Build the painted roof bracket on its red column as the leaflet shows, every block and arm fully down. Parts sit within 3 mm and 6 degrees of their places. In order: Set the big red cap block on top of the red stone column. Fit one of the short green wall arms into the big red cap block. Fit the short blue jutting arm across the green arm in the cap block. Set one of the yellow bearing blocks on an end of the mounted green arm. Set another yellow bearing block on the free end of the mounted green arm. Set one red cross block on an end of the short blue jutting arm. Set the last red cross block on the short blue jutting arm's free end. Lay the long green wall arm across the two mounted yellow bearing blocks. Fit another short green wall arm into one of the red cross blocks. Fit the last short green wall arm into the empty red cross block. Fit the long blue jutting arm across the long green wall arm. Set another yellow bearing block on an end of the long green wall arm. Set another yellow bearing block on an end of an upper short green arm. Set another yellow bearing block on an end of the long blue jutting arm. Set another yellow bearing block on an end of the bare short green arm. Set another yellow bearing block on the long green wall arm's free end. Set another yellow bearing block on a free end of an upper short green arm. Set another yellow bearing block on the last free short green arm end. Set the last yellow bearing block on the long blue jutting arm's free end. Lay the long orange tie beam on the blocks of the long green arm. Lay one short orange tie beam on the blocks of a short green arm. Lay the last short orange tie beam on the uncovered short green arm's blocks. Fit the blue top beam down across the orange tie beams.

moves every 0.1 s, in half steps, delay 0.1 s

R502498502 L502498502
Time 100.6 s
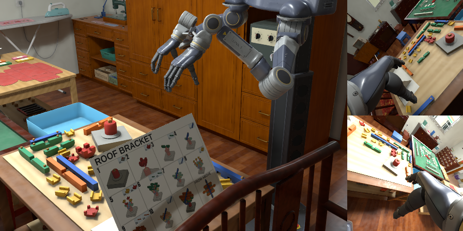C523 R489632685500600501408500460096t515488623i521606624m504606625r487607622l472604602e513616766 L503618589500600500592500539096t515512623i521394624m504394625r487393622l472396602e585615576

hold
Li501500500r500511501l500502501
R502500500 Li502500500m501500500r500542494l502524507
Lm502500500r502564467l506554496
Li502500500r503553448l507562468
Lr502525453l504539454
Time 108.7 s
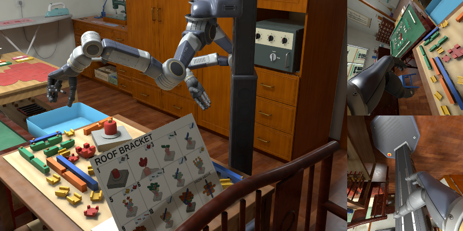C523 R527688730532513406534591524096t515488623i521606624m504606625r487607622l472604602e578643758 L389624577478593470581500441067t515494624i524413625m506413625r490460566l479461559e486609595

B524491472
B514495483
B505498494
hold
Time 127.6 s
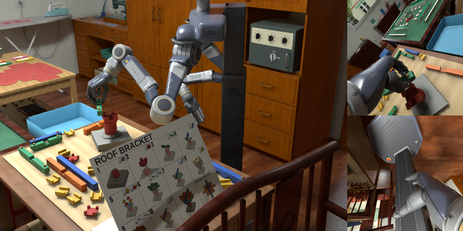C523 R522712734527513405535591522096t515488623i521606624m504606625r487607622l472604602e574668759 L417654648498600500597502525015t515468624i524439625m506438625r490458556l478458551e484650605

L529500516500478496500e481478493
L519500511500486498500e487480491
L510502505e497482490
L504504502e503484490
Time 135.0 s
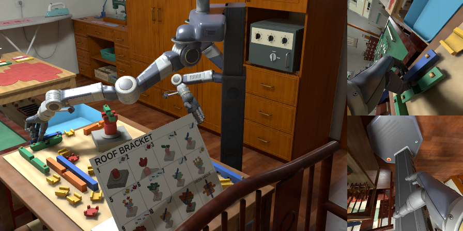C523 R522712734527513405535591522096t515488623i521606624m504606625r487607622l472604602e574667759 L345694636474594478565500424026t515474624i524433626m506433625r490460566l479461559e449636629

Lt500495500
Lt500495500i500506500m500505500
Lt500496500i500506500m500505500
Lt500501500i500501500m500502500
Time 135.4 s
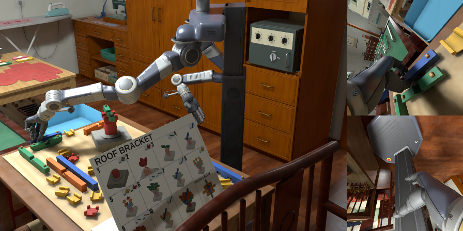C523 R522712734527513405535591522096t515488623i521606624m504606625r487607622l472604602e574667759 L345694636474594478565500424018t515470625i524438626m506437626r490460566l479461559e449636629

Lt501491497i499505498m500503498r500499499l500500499
Lt502480493i498509496m500507496r500500497l500500497
Lt503473490i498512495m500510495l501500497
Lr500500497
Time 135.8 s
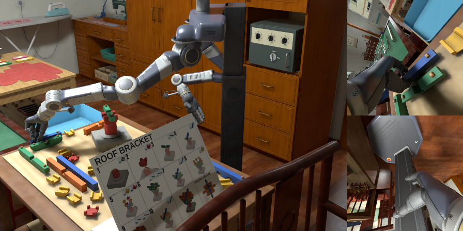C523 R522712734527513405535591522096t515488623i521606624m504606625r487607622l472604602e574667759 L345694636474594478565500424015t515468624i523439625m506438625r490460564l479461557e449636629

L502490502i498513496r500500497l501499498
L504480502t502476491m499511496l501500498
L510462501r500500497l500500498
L516446501500502500500r500500497l500500498e512484467
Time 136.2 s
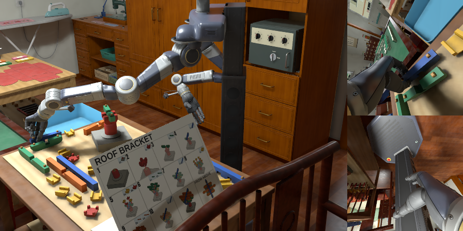C523 R522712734527513405535591522096t515488623i521606624m504606625r487607622l472604602e574667759 L345690636474594478565500424015t515468624i523439626m506438625r490460561l479460555e450636627

L530430500500504498500
L546418501500506498500r500499497l500499498
L562412502500508500500
L576410501500510500500
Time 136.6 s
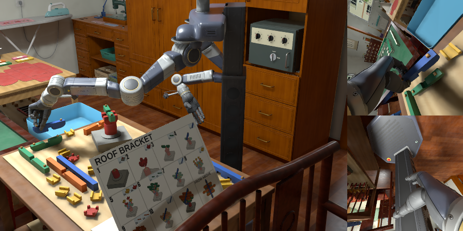C523 R522712734527513405535591522096t515488623i521606624m504606625r487607622l472604602e574667759 L354673636473594478562500421015t515468624i523439626m506438625r490460558l479460552e458634615

L594412500502512500500r500499499l500499499e558492438
L608418501502516498500e566492439
L622432500500518498500e573500447
L628444501500518498500r500499499l500499499e579510455
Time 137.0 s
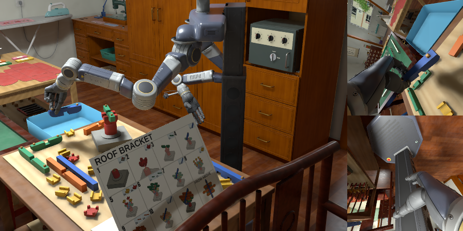C523 R522712734527513405535591522096t515488623i521606624m504606625r487607622l472604602e574667759 L377656636470594481553500415015t515468624i523439626m506438625r490459557l478459551e473633602

L626464501502516498500e578516465
L618480500502516498500e580522472
L604490501500514498500
L590496502500512498500
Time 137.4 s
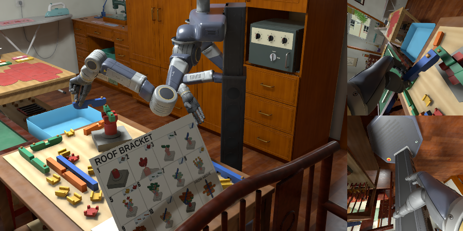C523 R522712734527513405535591522096t515488623i521606624m504606625r487607622l472604602e574668759 L402651636468594485543500410015t515468624i523439626m506438625r490458556l478458551e490638596

L572498501502512498500
L556498500502510498500
L540498501
L526498502500502500500e520500497
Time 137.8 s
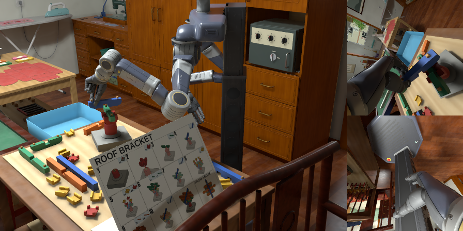C523 R522712734527513405535591522096t515488623i521606624m504606625r487607622l472604602e574668759 L415651636468594487537500407015t515468624i523439626m506438625r490458556l478458551e499642596

L514502501500502500500
L506504502
L502508502
L500510502
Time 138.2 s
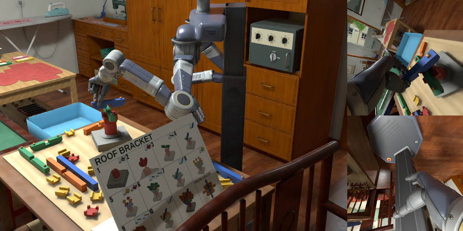C523 R522712734527513405535591522096t515488623i521606624m504606625r487607622l472604602e574668759 L416652636468594488536500407015t515468624i523439626m506438625r490458556l478458551e501642595

L502508502
L502506502
hold
hold
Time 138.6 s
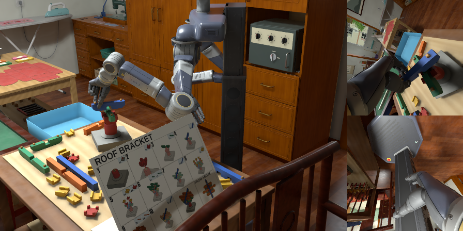C523 R522712734527513405535591522096t515488623i521606624m504606625r487607622l472604602e574668759 L416654636468594488536500407015t515468624i523439626m506438625r490458556l478458551e501643596

hold
L502502500502500498500
L502504500504498498500
L500504502504498498500
L500502502504498498500
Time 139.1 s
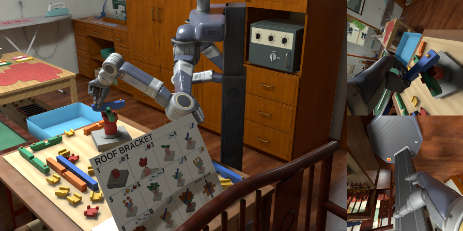C523 R522712734527513405535591522096t515488623i521606624m504606625r487607622l472604602e574668759 L416655636469595489537501407015t515468624i523439626m506438625r490458556l478458551e501644596

L502506502
L502512502
L502520502
L502526500
